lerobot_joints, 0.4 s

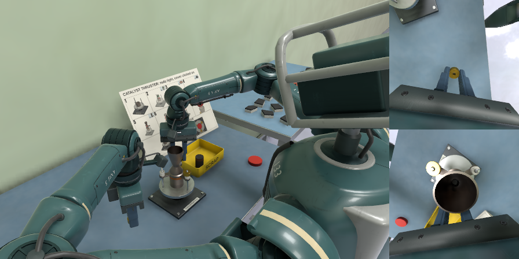R joints 107 18 -102 85 -73 85 -71, 485 -43 136, -1 0 -100, 70 71 0, 22. L joints 124 56 -114 119 -72 86 -61, 385 230 157, 1 0 -100, -87 49 0, 22. Torso joints 357. Base. Camera -29 497 672, 55 -67 -50, -77 -64 0
{"right_j1.pos": 106.5, "right_j2.pos": 17.8, "right_j3.pos": -101.8, "right_j4.pos": 84.6, "right_j5.pos": -73.4, "right_j6.pos": 85.2, "right_j7.pos": -71.1, "right_grip.pos": 20, "left_j1.pos": 123.9, "left_j2.pos": 55.8, "left_j3.pos": -113.8, "left_j4.pos": 119.0, "left_j5.pos": -71.9, "left_j6.pos": 85.8, "left_j7.pos": -60.9, "left_grip.pos": 20, "t1.pos": 357.5, "forward.pos": 0.0, "left.pos": 0.0, "turn_left.pos": 0.0}

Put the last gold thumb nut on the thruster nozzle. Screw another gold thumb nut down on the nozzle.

{"right_j1.pos": 108.7, "right_j2.pos": 17.8, "right_j3.pos": -104.8, "right_j4.pos": 85.1, "right_j5.pos": -71.1, "right_j6.pos": 82.3, "right_j7.pos": -36.8, "right_grip.pos": 13, "left_j1.pos": 123.9, "left_j2.pos": 55.9, "left_j3.pos": -113.8, "left_j4.pos": 119.0, "left_j5.pos": -71.9, "left_j6.pos": 85.8, "left_j7.pos": -60.9, "left_grip.pos": 11, "t1.pos": 357.3, "forward.pos": 0.0, "left.pos": 0.0, "turn_left.pos": 0.0}
